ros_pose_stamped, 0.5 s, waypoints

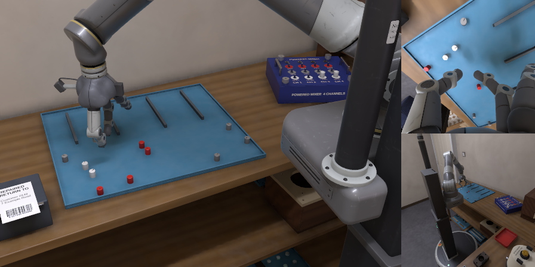R 459 503 895, 3 -3 -100, 89 -45 4, 24, tips 0 -25 176, 30 122 159, 0 23 178, -30 124 158. Base. Camera -567 599 1549, 79 -28 -55, -33 -94 0
pose: {position: {x: 0.4585, y: 0.5033, z: 0.8953}, orientation: {x: 0.853, y: 0.522, z: 0.008, w: 0.020}}
gripper: {position: 0.0243}
thumb: {thumb_x: 0.0000, thumb_y: -0.0248, thumb_z: 0.1759}
index: {index_x: 0.0303, index_y: 0.1223, index_z: 0.1592}
middle: {middle_x: 0.0000, middle_y: 0.0228, middle_z: 0.1779}
ring: {ring_x: -0.0303, ring_y: 0.1237, ring_z: 0.1580}
base: {forward: 0.0000, left: 0.0000, turn_left: 0.000}

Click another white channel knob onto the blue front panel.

pose: {position: {x: 0.4459, y: 0.5645, z: 0.8647}, orientation: {x: 0.865, y: 0.502, z: 0.011, w: 0.017}}
gripper: {position: 0.0251}
thumb: {thumb_x: 0.0000, thumb_y: -0.0257, thumb_z: 0.1756}
index: {index_x: 0.0303, index_y: 0.1255, index_z: 0.1560}
middle: {middle_x: 0.0000, middle_y: 0.0232, middle_z: 0.1779}
ring: {ring_x: -0.0303, ring_y: 0.1242, ring_z: 0.1578}
